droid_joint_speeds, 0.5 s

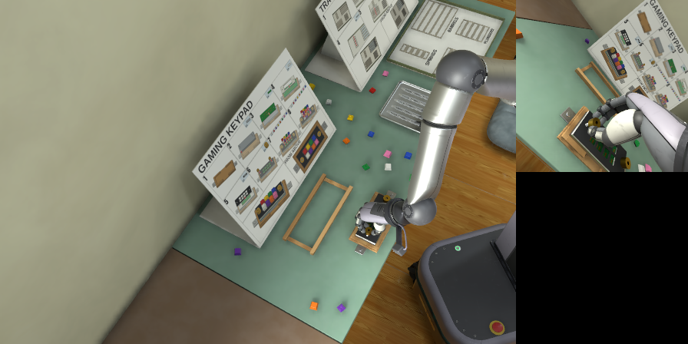R joints 132 -3 33 106 96 56 -43, 486 -37 55, 0 0 -100, 69 -72 0, 11, tips 13 27 104, 20 52 105, 5 50 105, -8 36 47. Torso joints 745. Base. Camera 776 497 1312, -5 -53 -85, -96 25 -10

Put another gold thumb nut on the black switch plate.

[-0.03, -0.01, -0.01, -0.03, -0.01, -0.01, 0.01, 1.00, 0.000, 0.000, 0.000, 0.000, 0.000, 0.000, 0.000, 0.000, 0.000, 0.000, 0.000, 0.000, 0.000, 0.000, 0.000, 0.000]
